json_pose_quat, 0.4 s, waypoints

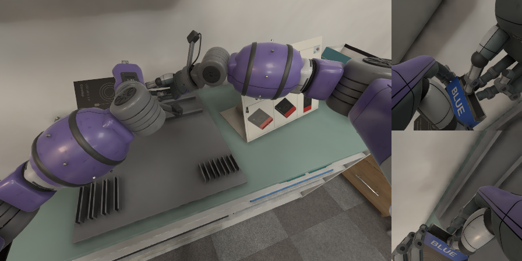R 595 -14 213, 17 98 -12, 60 -20 -78, 3, tips 15 33 124, 24 50 125, 6 53 125, -10 40 65. L 590 25 221, 61 23 -75, -78 7 -62, 81, tips 15 0 125, 23 -96 126, 6 -96 126, -10 -44 56. Base. Head -19 49. Camera 166 -25 490, 62 -21 -76, -32 -95 0
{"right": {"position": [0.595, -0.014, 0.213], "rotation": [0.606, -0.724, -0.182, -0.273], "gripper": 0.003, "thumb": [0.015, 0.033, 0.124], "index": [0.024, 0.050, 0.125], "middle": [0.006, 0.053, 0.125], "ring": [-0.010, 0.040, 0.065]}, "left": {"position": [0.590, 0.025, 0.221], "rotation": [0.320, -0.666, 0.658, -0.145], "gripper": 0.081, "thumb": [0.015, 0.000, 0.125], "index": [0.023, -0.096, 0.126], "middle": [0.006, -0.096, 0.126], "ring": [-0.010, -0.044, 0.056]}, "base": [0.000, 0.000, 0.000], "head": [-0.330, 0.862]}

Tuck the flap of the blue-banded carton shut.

{"right": {"position": [0.591, -0.012, 0.217], "rotation": [0.608, -0.724, -0.179, -0.270], "gripper": 0.000, "thumb": [0.015, 0.036, 0.124], "index": [0.024, 0.048, 0.125], "ring": [-0.010, 0.040, 0.064]}, "left": {"gripper": 0.066, "thumb": [0.016, -0.029, 0.124], "index": [0.023, -0.083, 0.128], "middle": [0.006, -0.082, 0.125]}}
